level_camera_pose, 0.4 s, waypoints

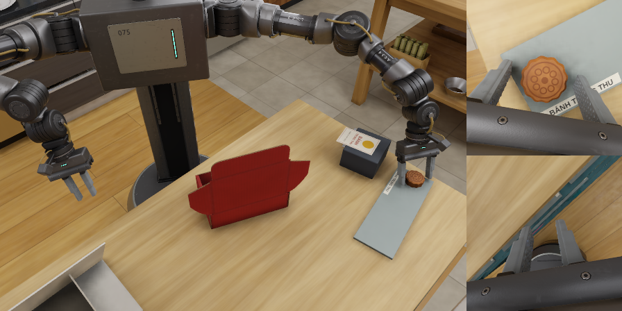R -427 828 655, 26 92 -29, -96 21 -21, 30. L 516 911 757, 9 92 -38, -97 0 -23, 79. Base. Camera 938, -2 73 69, 100 3 0
R393707414526592471404521479030 L629728439509592462403500477079 B500500500

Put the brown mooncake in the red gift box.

L629728439510592462403500476050
